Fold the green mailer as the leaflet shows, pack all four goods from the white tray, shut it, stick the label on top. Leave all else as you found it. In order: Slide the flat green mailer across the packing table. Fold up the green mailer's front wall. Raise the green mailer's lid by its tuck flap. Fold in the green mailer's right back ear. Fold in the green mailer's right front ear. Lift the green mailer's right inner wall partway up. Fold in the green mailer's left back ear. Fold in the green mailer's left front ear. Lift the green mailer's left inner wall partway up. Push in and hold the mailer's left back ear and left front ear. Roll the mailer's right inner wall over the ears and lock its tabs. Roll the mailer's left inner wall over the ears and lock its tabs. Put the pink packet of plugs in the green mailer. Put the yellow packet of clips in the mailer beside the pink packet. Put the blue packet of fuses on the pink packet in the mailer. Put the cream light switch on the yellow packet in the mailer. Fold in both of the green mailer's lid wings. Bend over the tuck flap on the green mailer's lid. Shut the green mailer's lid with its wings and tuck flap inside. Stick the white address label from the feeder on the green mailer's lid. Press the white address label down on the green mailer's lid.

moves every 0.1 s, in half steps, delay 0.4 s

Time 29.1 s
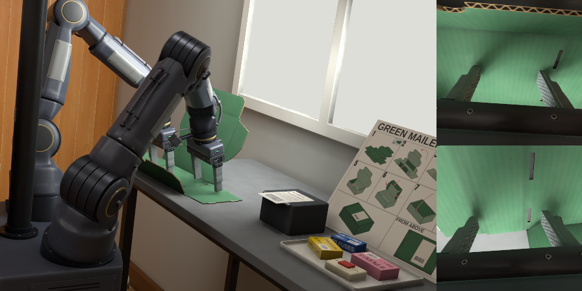C511 R507621714519596521441494581088e484531632 L474624743517598512443500582080e402522720

hold
R502502500
hold
hold
hold
hold
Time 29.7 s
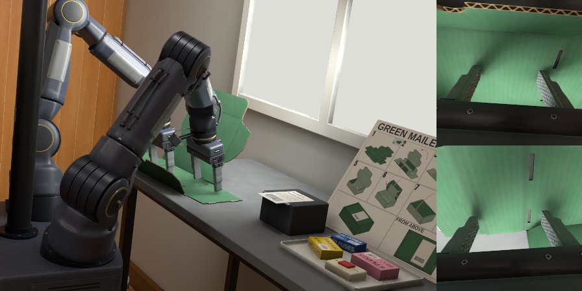C511 R507622713519596520441495581088e484531632 L474624743517598512443500582080e402522720

hold
R493492481501500504500
R485484460500500510460
R473468448500500514460
R463454445503498516460
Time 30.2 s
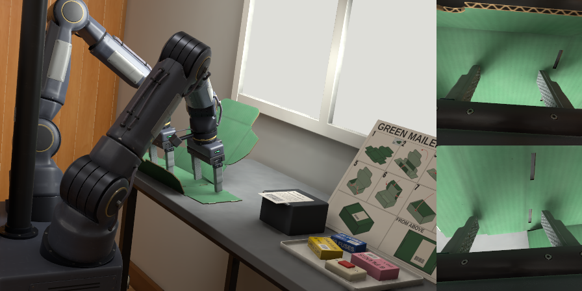C511 R507622713519596520441495581088e484531633 L474624743517598512443500582080e402522720

R451442447504498513460
R443442451506500511460
R431464451510500509460
R424492448513500508460
R429526453511500506464
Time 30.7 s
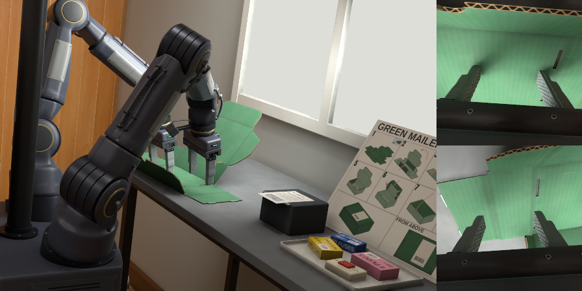C511 R501614702509597522441487580062e483526621 L474624743517598512443500582080e402522720

R446552466509500505500
R471560486
R494554501
R517536515
R535518527
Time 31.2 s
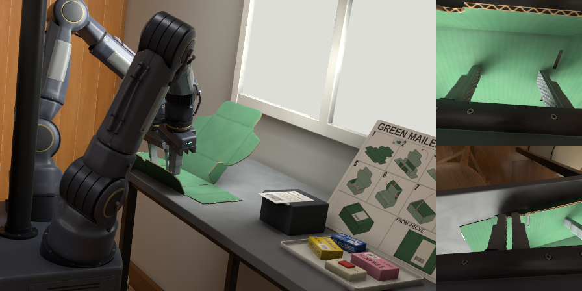C511 R483611689502595531443476578000e475520602 L474624743517598512443500582080e402522720

R542504534498500502500
R542500536497498507500
R541498540493498509500
R535500541491498510500e543528538
R525500540494496511500e538528536
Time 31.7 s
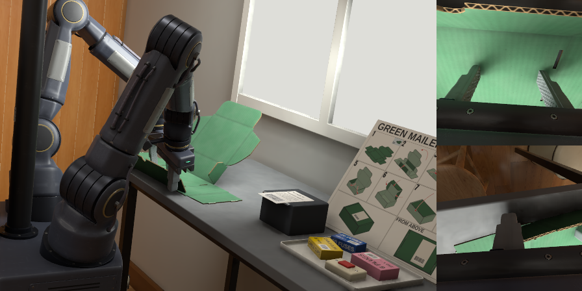C511 R485621692501595532443474578000e478522607 L474624743517598512443500582080e402522720

R517500540496496513500e532528535
R505498542496496515500
R497500541499496516500
R488500538502496514500
R481500534506498509500
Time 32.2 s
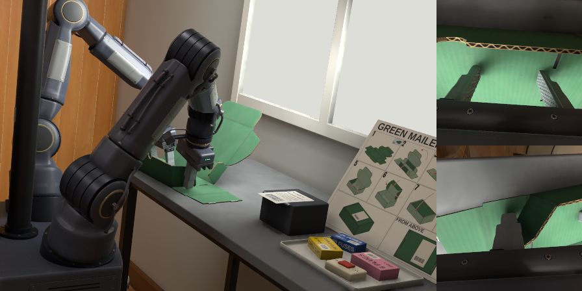C511 R494621702491596527443473578000e488528617 L474624743517598512443500582080e402522720

R476500526
R477498520
R505496505495500495500
R540492485488500490500
R561490462482500487500
